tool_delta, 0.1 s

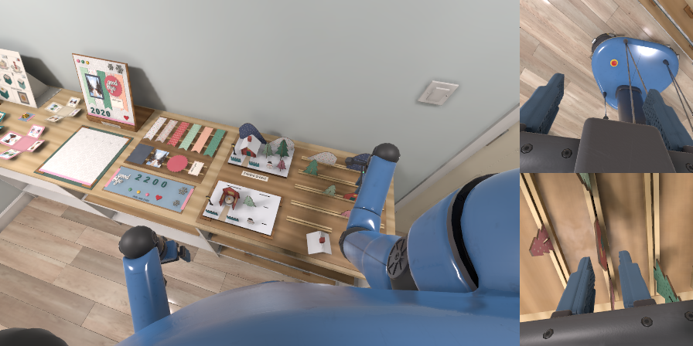R 408 782 431, 0 100 0, 29 0 96, 30. L -285 743 141, 1 100 0, 98 -1 22, 94. Base. Camera 898, 0 84 54, 100 0 0

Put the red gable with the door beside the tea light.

R499492519500500500500 L500500500 B500500500
